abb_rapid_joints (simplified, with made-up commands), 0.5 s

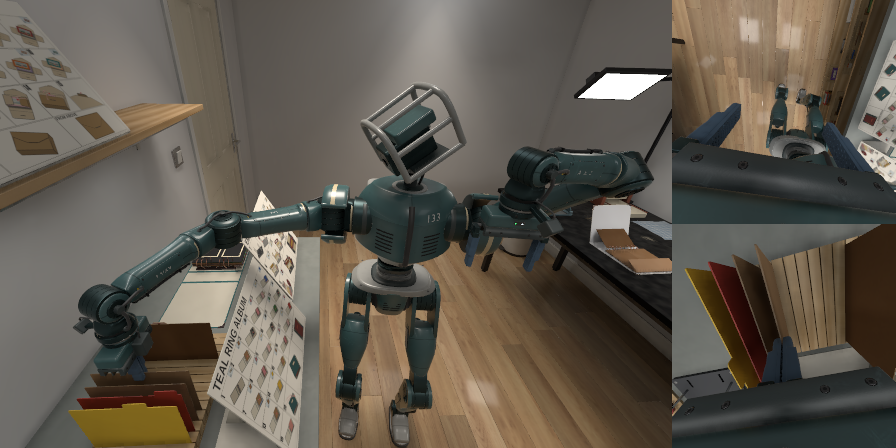R joints 98 61 -103 45 -83 89 -116, 499 -591 1025, 0 1 -100, -99 -16 0, 0. L joints 152 42 -111 112 139 -97 64, 313 163 1270, 0 0 -100, 0 -100 0, 110. Torso joints 441. Base. Camera 863 -126 1649, -86 -9 -50, -11 99 2
T_ROB_R: MoveAbsJ [98.3,60.9,-102.8,45.3,-82.9,89.1,-115.5], v10, fine, tool0;
T_ROB_R: g_MoveTo 0.4;
T_ROB_L: MoveAbsJ [151.8,42.2,-110.6,111.5,139.1,-96.9,64.0], v10, fine, tool0;
T_ROB_L: g_MoveTo 110.0;
Set_torso [441.1];
Set_base [0.0,0.0,0.0];

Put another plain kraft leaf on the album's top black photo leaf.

T_ROB_R: MoveAbsJ [110.8,62.4,-103.4,56.3,-94.0,96.7,-107.5], v200, fine, tool0;
T_ROB_L: MoveAbsJ [151.8,42.3,-110.6,111.6,139.1,-96.9,64.0], v10, fine, tool0;
Set_base [-0.1,0.0,0.0];
